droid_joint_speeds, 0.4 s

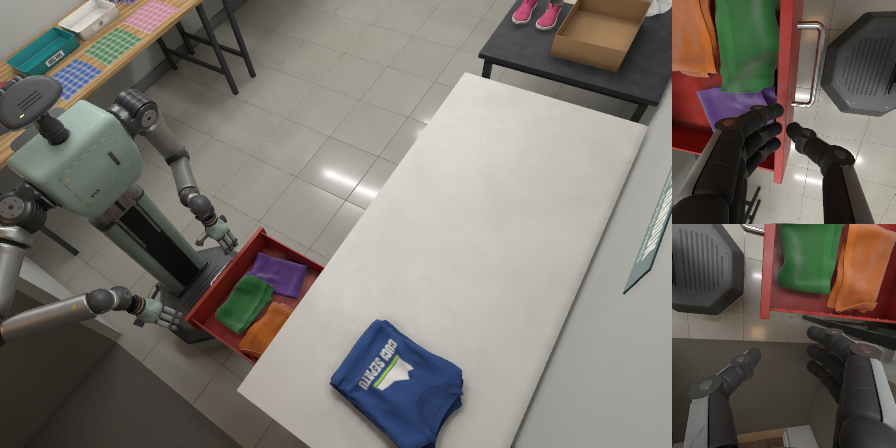R joints 65 62 -93 125 -59 -27 131, 406 -221 875, 18 18 -97, 96 19 22, 53, tips 0 -36 145, 23 34 147, 0 35 146, -23 34 146. L joints -17 11 -27 126 19 -92 9, 365 115 834, 22 -10 -97, -98 1 -22, 4, tips 0 12 145, 23 -10 147, 0 -10 147, -23 -10 147. Torso joints 815. Base. Camera 1354 -214 2266, -40 37 -84, 82 56 -14

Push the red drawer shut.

[0.00, 0.00, 0.00, 0.00, 0.00, 0.00, 0.00, 0.58, 0.000, 0.000, 0.000, 0.000, 0.000, 0.000, 0.000, 0.000, 0.000, 0.000, 0.000, 0.000, -0.43, -0.04, 0.19, 0.11, -0.01, 0.57, -0.20, 0.97, 0.000, 0.000, 0.000, 0.000, 0.000, 0.000, 0.000, 0.000, 0.000, 0.000, 0.000, 0.000, 0.000, 0.000, 0.000, 0.000]
